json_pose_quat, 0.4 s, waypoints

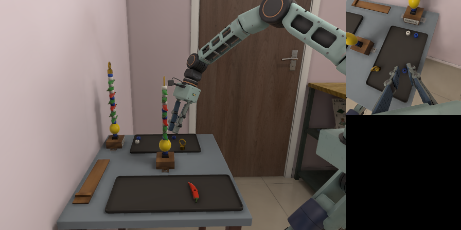R 490 -432 816, 37 21 -91, 49 -87 0, 25. Camera 598 501 1170, -10 -95 -30, -99 11 0
{"arm": {"position": [0.490, -0.432, 0.816], "rotation": [0.055, -0.945, -0.246, -0.210], "gripper": 0.025}}

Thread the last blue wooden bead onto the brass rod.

{"arm": {"position": [0.490, -0.432, 0.792], "rotation": [0.052, -0.944, -0.250, -0.211]}}
